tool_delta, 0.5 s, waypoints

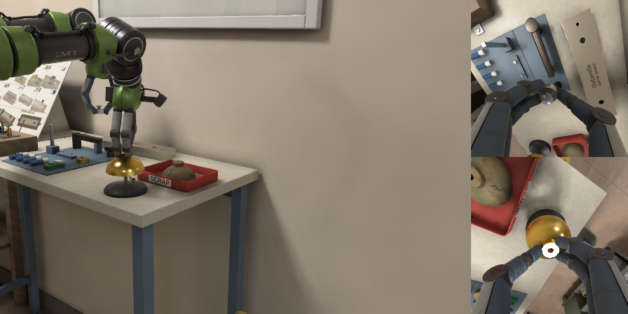R -233 220 918, -5 100 -8, -1 -8 -100, 16, tips 0 -17 145, 12 16 146, -12 15 147. L -383 178 1234, -9 99 -5, 87 10 48, 16, tips 0 17 145, 12 -15 146, -12 -16 146. Base. Camera 1196, 1 24 97, 100 -4 0

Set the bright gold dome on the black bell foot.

R499499505500499500486t500511496i500491497m500491497 L500500500500500500485t500486495i500509497m500515494 B500500500
